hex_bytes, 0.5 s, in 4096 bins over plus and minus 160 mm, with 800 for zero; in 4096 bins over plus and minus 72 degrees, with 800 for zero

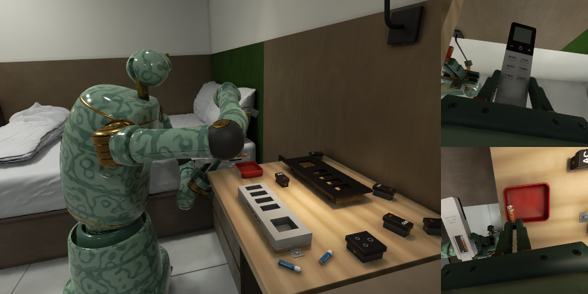R 47 306 848, 15 99 7, 36 2 -93, 9. L -41 384 988, 64 -72 25, -36 0 93, 51. Base. Camera 718, -1 31 95, 100 5 0

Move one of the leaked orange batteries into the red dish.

8739D28037FE8987FBFFF80380780E7FB6FE7FDA02800800800
